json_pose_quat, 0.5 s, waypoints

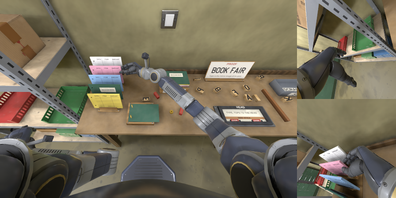R 608 158 183, -4 97 -25, 98 0 -18, 15, tips 15 31 125, 21 62 125, 4 62 125, -12 63 122, -28 65 109. L 227 544 85, -7 34 -94, -85 -51 -13, 96, tips 15 12 123, 21 -106 124, 4 -106 125, -13 -107 122, -28 -104 102. Base. Head 0 56. Camera 104 2 628, 56 0 -83, 0 -100 0
{"right": {"position": [0.608, 0.158, 0.183], "rotation": [0.481, -0.597, -0.517, -0.380], "gripper": 0.015, "thumb": [0.015, 0.031, 0.125], "index": [0.021, 0.062, 0.125], "middle": [0.004, 0.062, 0.125], "ring": [-0.012, 0.063, 0.122], "little": [-0.028, 0.065, 0.109]}, "left": {"position": [0.227, 0.544, 0.085], "rotation": [0.135, -0.863, 0.475, 0.112], "gripper": 0.096, "thumb": [0.015, 0.012, 0.123], "index": [0.021, -0.106, 0.124], "middle": [0.004, -0.106, 0.125], "ring": [-0.013, -0.107, 0.122], "little": [-0.028, -0.104, 0.102]}, "base": [0.000, 0.000, 0.000], "head": [0.001, 0.977]}

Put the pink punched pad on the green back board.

{"right": {"position": [0.608, 0.168, 0.179], "rotation": [0.481, -0.598, -0.516, -0.380], "thumb": [0.015, 0.032, 0.125], "middle": [0.004, 0.062, 0.126]}}
